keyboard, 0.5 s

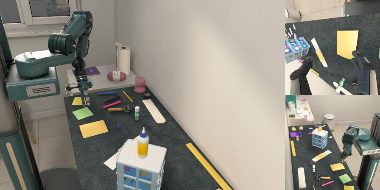R -270 676 998, 24 82 -51, -35 57 75, 91, tips 0 -53 123, 10 52 124, -10 52 124. Camera 834, 2 52 86, 100 -4 0

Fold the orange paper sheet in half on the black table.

> r1 z15 thumb 0 -1 0 index 0 1 0 middle 0 2 0
